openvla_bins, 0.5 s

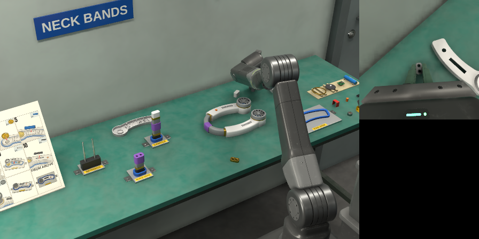R 317 -143 2234, 12 34 93, 98 10 -16, 15. Base. Camera 1974, 0 -82 -57

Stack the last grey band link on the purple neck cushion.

122 107 107 128 109 116 0 128 128 128
